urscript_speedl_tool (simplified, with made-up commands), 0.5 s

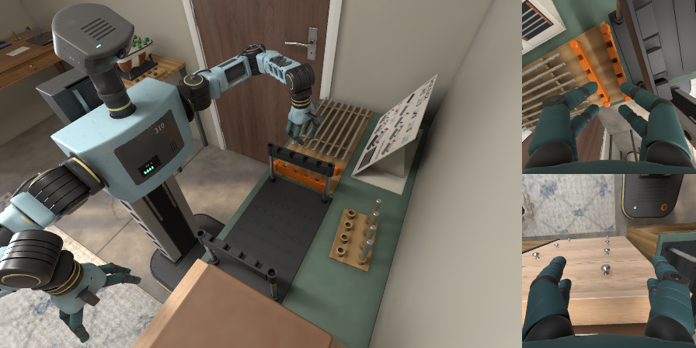R -375 580 168, 0 100 0, 55 0 83, 112, tips 19 -66 131, 19 66 131, -19 66 131, -19 -66 131. L 101 618 707, 9 100 1, -82 7 -57, 29, tips 19 23 131, 19 -23 131, -19 -22 131, -19 22 131. Base. Camera 835, -6 75 66, 100 7 0

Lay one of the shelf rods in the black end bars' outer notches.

right: speedl(in_tool([0.001, 0.001, 0.000, 0.00, 0.00, 0.00]), a=5)
right: rq_move(0)
right: set_thumb([0.000, 0.000, 0.000])
right: set_index([0.000, 0.000, 0.000])
right: set_middle([0.000, 0.000, 0.000])
right: set_ring([0.000, 0.000, 0.000])
left: speedl(in_tool([-0.123, -0.065, 0.059, 0.10, 0.08, 0.70]), a=5)
left: rq_move(190)
left: set_thumb([0.000, 0.000, 0.000])
left: set_index([0.000, 0.000, 0.000])
left: set_middle([0.000, 0.000, 0.000])
left: set_ring([0.000, 0.000, 0.000])
set_base([0.000, 0.000, 0.000])
